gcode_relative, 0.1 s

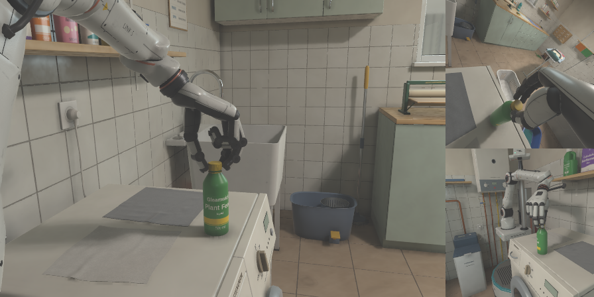R 86 663 175, 4 3 -100, 82 57 5, 29, tips 21 41 177, 34 91 179, 9 92 178, -14 57 94, -30 55 85. Camera 300 -109 394, -24 94 -23, 97 24 -2

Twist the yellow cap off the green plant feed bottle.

G91 G1 X0.0 Y0.0 Z0.0 A0.0 B0.0 C0.0 S19.9
M100 (thumb) 0.0 1.3 0.0
M100 (index) 0.0 -2.2 0.0
M100 (middle) 0.0 -1.6 0.0
